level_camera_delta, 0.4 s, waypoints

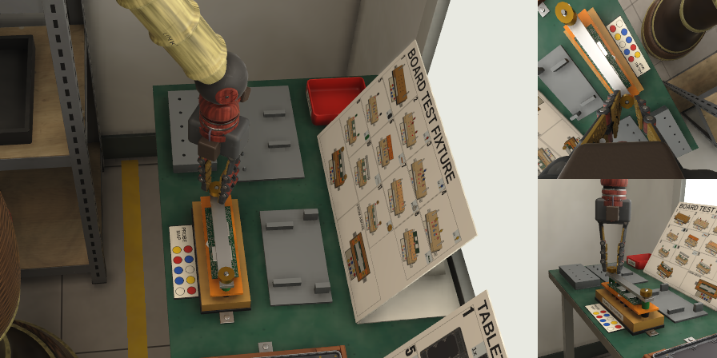R -8 1279 939, -1 100 0, -92 -1 40, 25. Camera 1386, 5 80 60, 100 -7 0

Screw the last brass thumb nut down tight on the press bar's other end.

R500500500499574501475
